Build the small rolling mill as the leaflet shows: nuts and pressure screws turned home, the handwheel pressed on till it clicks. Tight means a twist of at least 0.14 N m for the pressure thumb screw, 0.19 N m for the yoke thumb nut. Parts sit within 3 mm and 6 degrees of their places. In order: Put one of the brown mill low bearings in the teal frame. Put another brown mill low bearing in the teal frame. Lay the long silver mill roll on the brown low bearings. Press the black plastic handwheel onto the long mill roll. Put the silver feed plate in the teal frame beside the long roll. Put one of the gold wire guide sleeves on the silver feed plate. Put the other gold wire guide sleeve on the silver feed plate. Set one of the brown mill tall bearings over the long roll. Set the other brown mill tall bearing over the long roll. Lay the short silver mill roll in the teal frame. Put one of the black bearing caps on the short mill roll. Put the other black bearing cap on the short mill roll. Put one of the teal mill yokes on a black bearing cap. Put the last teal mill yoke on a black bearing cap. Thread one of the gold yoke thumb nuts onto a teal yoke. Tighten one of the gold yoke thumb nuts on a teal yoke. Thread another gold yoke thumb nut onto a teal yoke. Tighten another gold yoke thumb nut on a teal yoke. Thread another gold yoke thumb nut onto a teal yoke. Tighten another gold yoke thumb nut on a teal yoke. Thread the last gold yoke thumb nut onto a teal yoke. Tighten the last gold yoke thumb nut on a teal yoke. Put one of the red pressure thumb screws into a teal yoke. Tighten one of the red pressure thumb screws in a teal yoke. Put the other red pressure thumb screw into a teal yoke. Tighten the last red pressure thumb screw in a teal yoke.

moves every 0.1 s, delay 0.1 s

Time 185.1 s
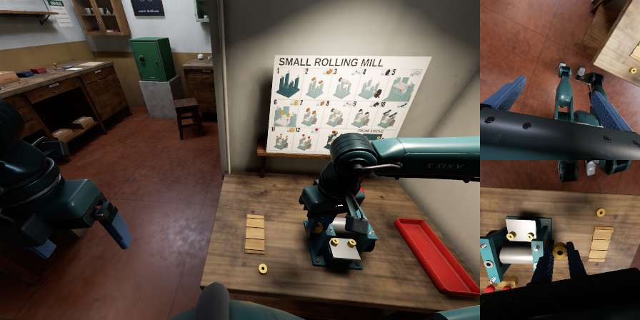C539 R547602310499600500403499474022e618534286 L436576286501600500599499513110e373512246

R516507503500490499500
R507507502
R502503501
hold
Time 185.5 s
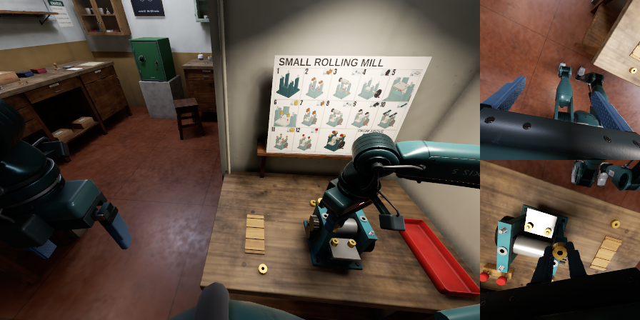C539 R555603311500600500410499457022e622536279 L436576286501600500599499513110e373512246

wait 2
R499500501
R499501501
R499504501
R500505500
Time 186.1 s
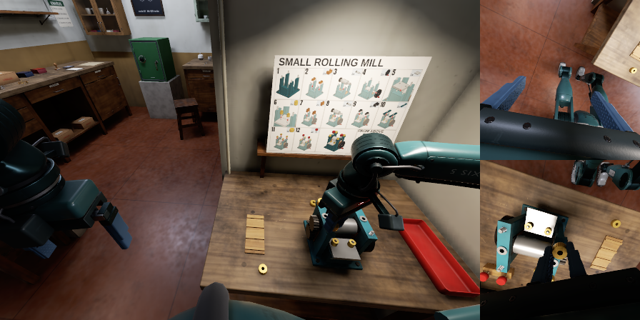C539 R555603312500600500410500457022e622537279 L436576286500600500599499513110e373512246

R500506500
R500506500501500500500
R500505500
hold
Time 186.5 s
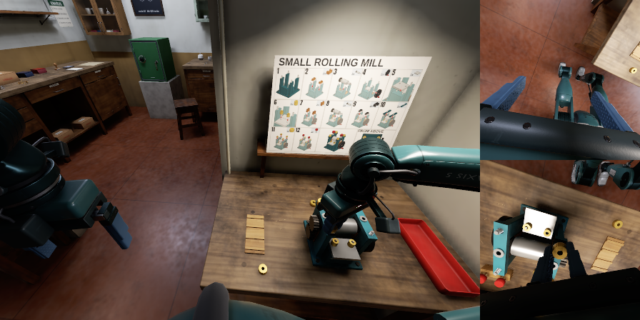C539 R555606312500600500410500457023e622537280 L436576286500600500599500513110e373512246

hold
R499501500500522500500
R499501500500545500500
R499501500500555500500
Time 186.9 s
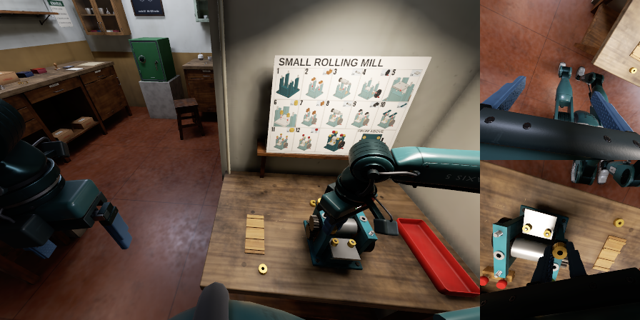C539 R555606312500600500405500468022e622538280 L436576286500600500599500513110e373512246

R499501500500556500500e501499500
R499501500500557500500
R499501500500557500500
R499501500500557500500
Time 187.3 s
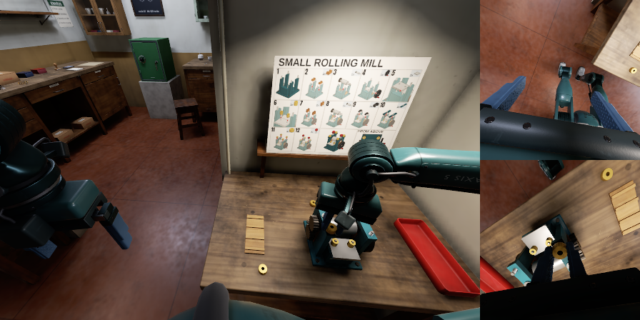C539 R555606312500600500411500545022e622538280 L436576286500600500599499513110e373512246

R499501500500556500500e499499501
R499501500500555500500
R499501500500556500500
R499502500500556500500
